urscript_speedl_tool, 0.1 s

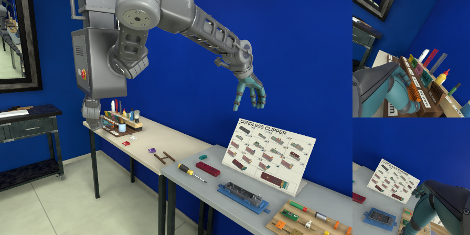R 273 194 796, 0 100 0, 83 0 55, 96, tips 15 -12 123, 21 106 124, 4 106 125, -13 107 122. L -539 614 1742, 65 38 66, 69 6 -72, 27, tips 15 -18 124, 15 -76 125, 6 -44 63, -10 -43 56. Base. Camera 1534, 1 30 95, 100 -3 0

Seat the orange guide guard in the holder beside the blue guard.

speedl(in_tool([0.000, 0.000, 0.000, 0.00, 0.00, 0.00]), a=5) # right
rq_move(0) # right
set_thumb([0.000, 0.000, 0.000]) # right
set_index([0.000, 0.000, 0.000]) # right
set_middle([0.000, 0.000, 0.000]) # right
set_ring([0.000, 0.000, 0.000]) # right
speedl(in_tool([-0.022, -0.004, 0.004, -0.10, 0.01, -0.14]), a=5) # left
rq_move(223) # left
set_thumb([0.000, 0.000, 0.000]) # left
set_index([0.000, 0.000, 0.000]) # left
set_middle([0.000, 0.000, 0.000]) # left
set_ring([0.000, 0.000, 0.000]) # left
set_base([0.000, 0.000, 0.00])
